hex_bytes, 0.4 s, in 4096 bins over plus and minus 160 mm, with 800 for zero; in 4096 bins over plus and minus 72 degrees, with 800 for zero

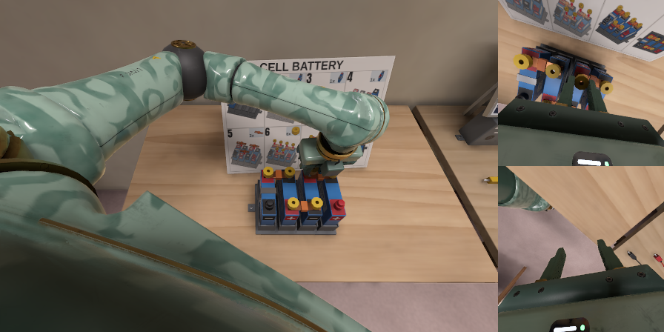R 474 421 57, 1 100 1, 58 -1 82, 60. L 155 447 268, -1 98 17, 100 0 10, 24. Base. Camera 608, 0 85 53, 100 0 0

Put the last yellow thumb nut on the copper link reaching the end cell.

8008008008008008007367E08018997E18198B0DE7800800800
